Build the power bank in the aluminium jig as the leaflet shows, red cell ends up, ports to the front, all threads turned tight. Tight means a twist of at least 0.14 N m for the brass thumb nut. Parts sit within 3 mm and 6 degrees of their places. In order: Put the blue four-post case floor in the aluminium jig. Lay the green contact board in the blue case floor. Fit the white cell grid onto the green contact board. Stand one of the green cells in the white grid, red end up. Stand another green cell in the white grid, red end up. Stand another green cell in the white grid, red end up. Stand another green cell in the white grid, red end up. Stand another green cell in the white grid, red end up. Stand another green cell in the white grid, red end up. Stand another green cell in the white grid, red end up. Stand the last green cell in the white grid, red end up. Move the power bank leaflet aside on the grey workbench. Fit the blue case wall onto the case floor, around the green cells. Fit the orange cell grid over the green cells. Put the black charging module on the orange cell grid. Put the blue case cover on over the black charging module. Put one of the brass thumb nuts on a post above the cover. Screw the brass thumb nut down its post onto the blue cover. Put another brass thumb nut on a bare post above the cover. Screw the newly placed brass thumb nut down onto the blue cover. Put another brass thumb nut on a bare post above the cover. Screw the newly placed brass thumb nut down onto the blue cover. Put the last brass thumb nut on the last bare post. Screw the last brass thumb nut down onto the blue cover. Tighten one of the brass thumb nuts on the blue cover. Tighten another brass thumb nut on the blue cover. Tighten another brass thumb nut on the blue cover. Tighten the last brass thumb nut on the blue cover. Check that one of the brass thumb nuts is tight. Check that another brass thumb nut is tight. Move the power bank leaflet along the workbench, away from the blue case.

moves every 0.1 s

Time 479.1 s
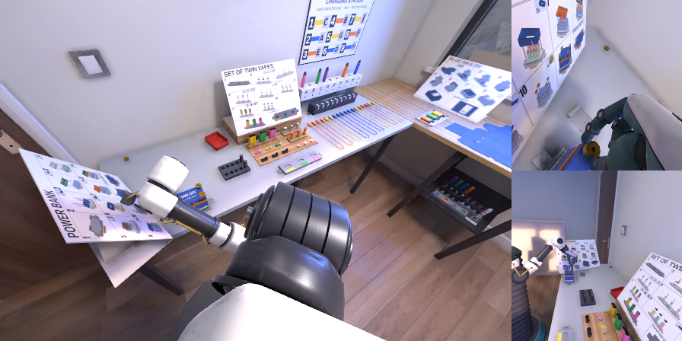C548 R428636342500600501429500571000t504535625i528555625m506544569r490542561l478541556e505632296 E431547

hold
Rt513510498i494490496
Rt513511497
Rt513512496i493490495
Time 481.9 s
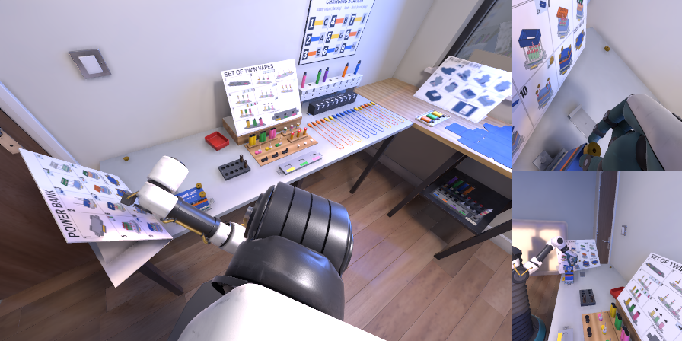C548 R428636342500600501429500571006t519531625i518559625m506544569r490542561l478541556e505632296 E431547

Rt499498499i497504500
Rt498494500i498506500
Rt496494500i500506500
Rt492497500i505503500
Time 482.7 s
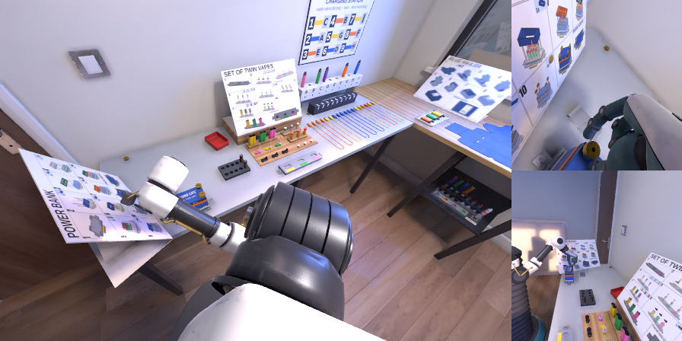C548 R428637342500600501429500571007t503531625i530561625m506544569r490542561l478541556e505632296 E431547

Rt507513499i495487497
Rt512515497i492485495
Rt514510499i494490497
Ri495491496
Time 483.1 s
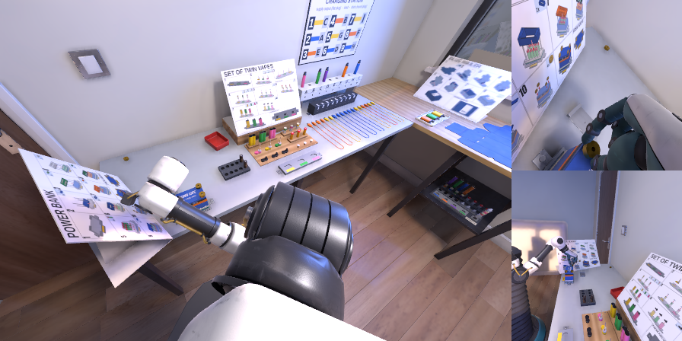C548 R428636342500600501429500571000t504535625i527555625m506544569r490542561l478541556e505632296 E431547

Rt514510498i495491496
Rt513512497i495490495
Rt513513496i494489495
Rt512514495
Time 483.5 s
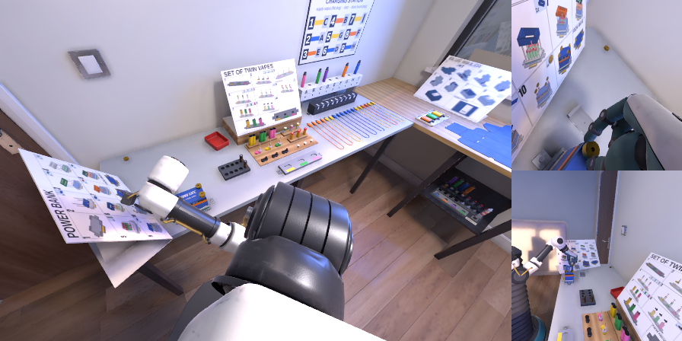C548 R428636342500600501429500571004t509532626i524558625m506544569r490542561l478541556e505632296 E431547

Rt512515494i495487494
Rt511516494
hold
Rt503500500i497502500
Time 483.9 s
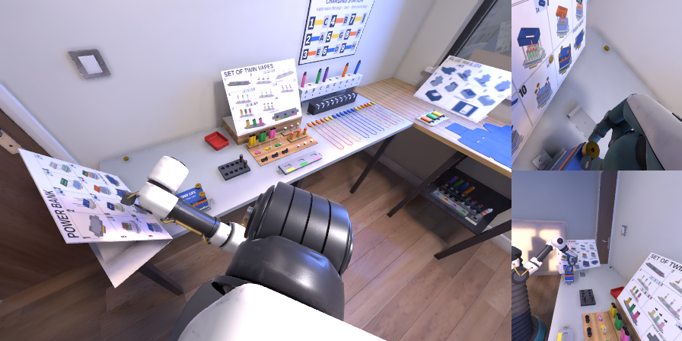C548 R428637342500600501429500571007t516530625i518560625m506544569r490542561l478541556e505632296 E431547

Rt501497500i497505500
Rt501496500i498506500
Rt497497500i503504500
Rt491500500i509500500
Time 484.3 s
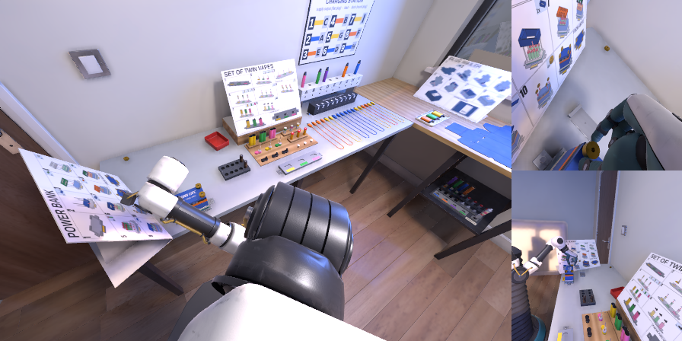C548 R428636342500600501429500571013t517527625i516566625m506544569r490542561l478541556e505632296 E431547

Rt486504500i513496500
Rt487507500i513493500
Rt494509499i506492499
Rt504512499i498489498
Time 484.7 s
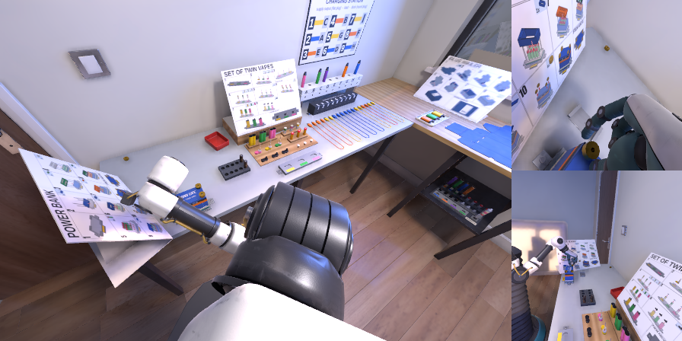C548 R428636342500600501429500571005t502532625i531559625m506544569r490542561l478541556e505632296 E431547

Rt511514498i492486496
Rt514510499
Ri494490496
Rt513510498
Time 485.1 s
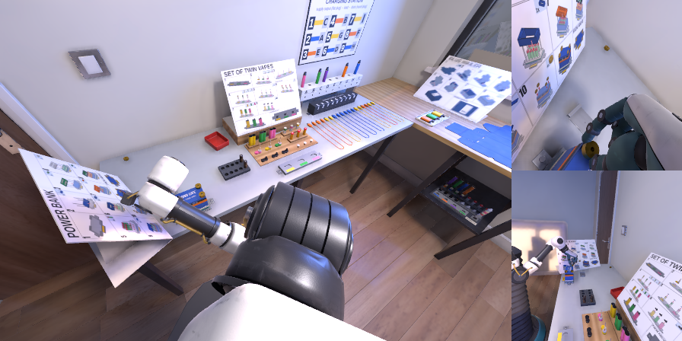C548 R428636342500600501429500571000t506535625i527556625m506544569r490542561l478541556e505632296 E431547

Rt512511497i494490495
Rt513512496
Rt513513495i494489494
Rt513515495
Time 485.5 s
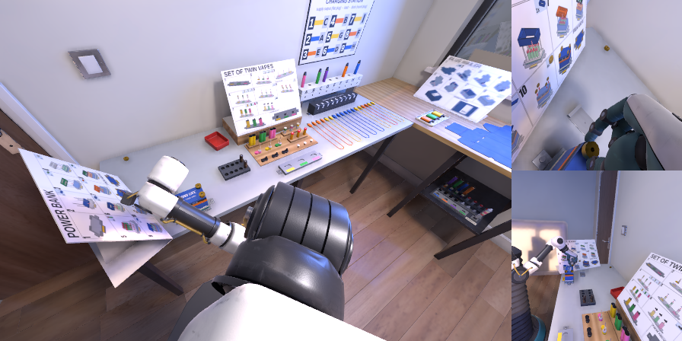C548 R428636342500600501429500571005t509532625i523559625m506544569r490542561l478541556e505632296 E431547

Ri496487495
Rt510517495i497486495
Rt505500499i496501500
Rt503498499i497503500
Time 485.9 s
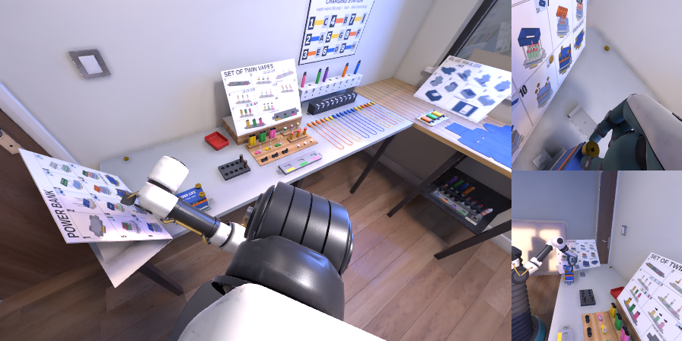C548 R428636342500600501429500571008t516530625i516561625m506544569r490542561l478541556e505632296 E431547

Rt502496499i499505500
Rt499497500i501504500
Rt493499500i507502500
Rt487503500i512498500
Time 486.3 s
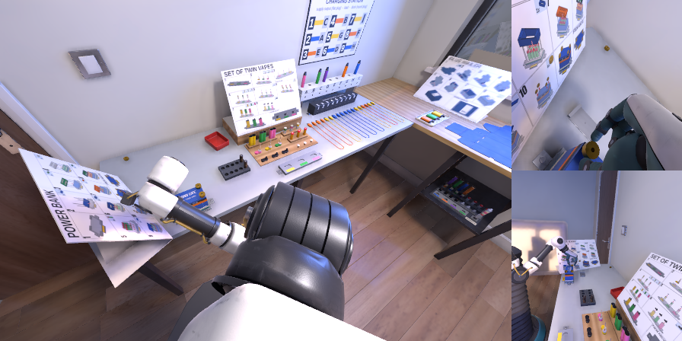C548 R428636342500600501429500571013t517527625i516566625m506544569r490542561l478541556e505632296 E431547

Rt486506500i514494500
Rt491508500i509493500
Rt500510500i501490499
Rt508513498i493486496
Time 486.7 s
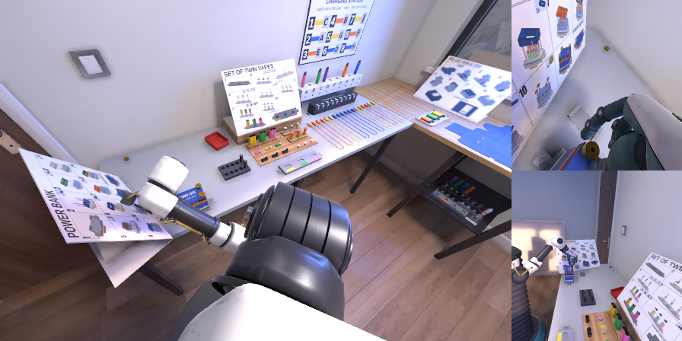C548 R428636342500600501429500571003t502534625i531558625m506544569r490542561l478541556e505632296 E431547

Rt512515498i492485495
Rt513510499i494490496
Rt513510498i494490496
Ri494490495
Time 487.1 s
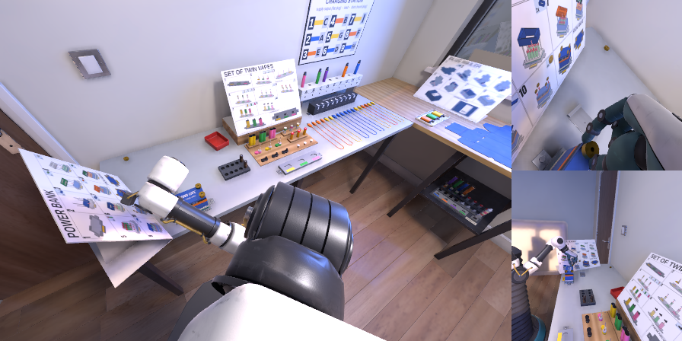C548 R428636342500600501430500571001t505535625i527556625m506544569r490542561l478541556e505632296 E431547

Rt513511497i494489495
Rt513513495i494488494
Rt513514495
Ri496487494
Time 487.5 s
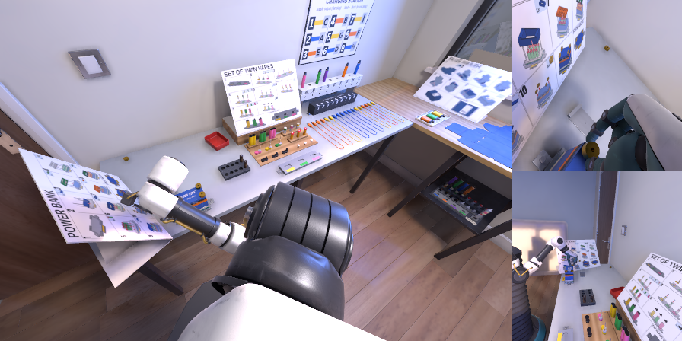C548 R428637342500600501429500571006t510531625i521559625m506544569r490542561l478541556e505632296 E431547

Rt511517495i497486495
hold
Rt504499499i497502500
Rt501496499i499505500
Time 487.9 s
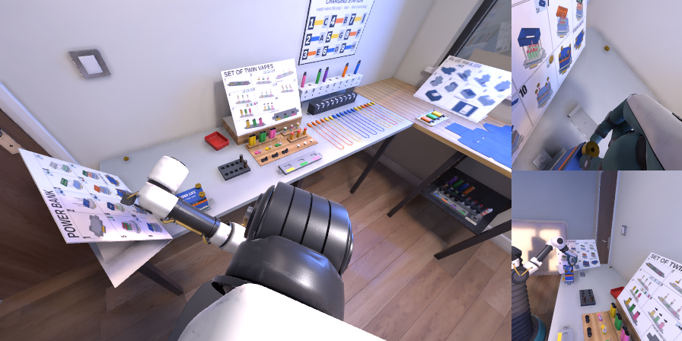C548 R428637342500600501429500571008t517530625i515561626m506544569r490542561l478541556e505632296 E431547

Ri500505500
Rt495498500i504503500
Rt489501500i510499500
Rt486505500i514495500
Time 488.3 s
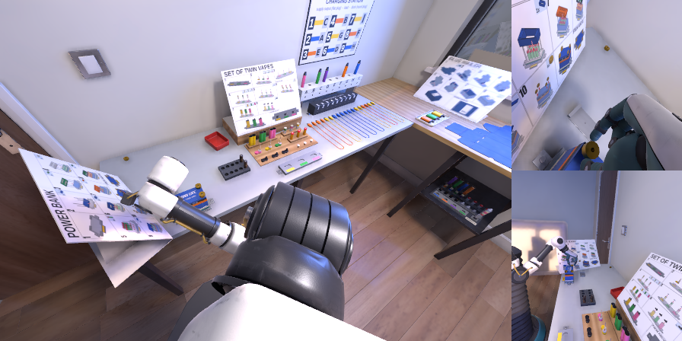C548 R428636342500600501429500571013t513527625i520565626m506544569r490542561l478541556e505632296 E431547

Rt488507500i512494500
Rt496509500i504492499
Rt505512499i496488497
Rt511515498i492485495
